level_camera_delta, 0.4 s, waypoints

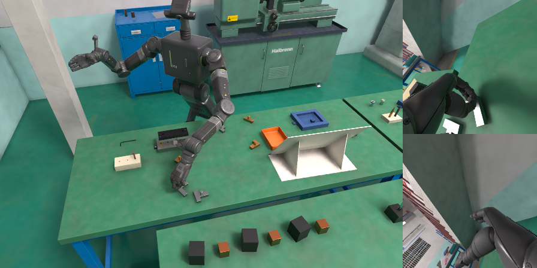R -627 604 1293, 39 -13 -91, -92 -11 -38, 96, tips 15 -12 123, 21 106 124, 4 106 125, -13 107 122, -28 104 102. L -135 1037 831, 0 100 0, 62 0 79, 4, tips 15 -37 124, 24 -54 125, 5 -58 125, -10 -40 61, -20 -38 55. Base. Camera 1081, -1 65 76, 100 2 0

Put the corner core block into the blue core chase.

R500500501500500500500 L500435499500500500496t501485495i498508497m500507497r500500500l500500500 B500500500
